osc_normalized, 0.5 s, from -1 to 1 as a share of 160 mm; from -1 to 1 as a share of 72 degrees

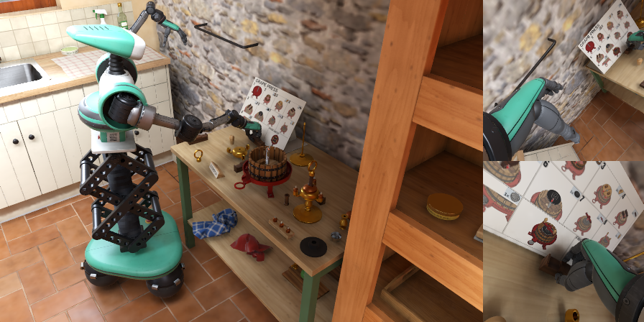R 698 15 779, 23 1 -97, 97 12 23, 10, tips 15 29 124, 15 65 125, 7 43 65, -10 41 58, -21 40 53. L 378 462 1192, 0 0 -100, -100 0 0, 96, tips 15 12 123, 21 -106 124, 4 -106 125, -13 -107 122, -28 -104 102. Base. Camera 40 -1794 1889, 25 80 -55, 95 -31 -1

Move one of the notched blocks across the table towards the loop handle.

[-0.030, -0.325, 0.516, 0.003, 0.007, 0.005, 1.00, 0.000, 0.000, 0.000, 0.000, 0.000, 0.000, 0.000, 0.007, -0.009, -0.003, 0.015, -0.012, -0.004, 0.010, -0.016, 0.000, 0.000, 0.000, 0.000, 0.000, 0.000, -1.00, 0.000, 0.000, 0.000, 0.000, 0.000, 0.000, 0.000, 0.000, 0.000, 0.000, 0.000, 0.000, 0.000, 0.000, 0.000, 0.000, 0.000, 0.000]
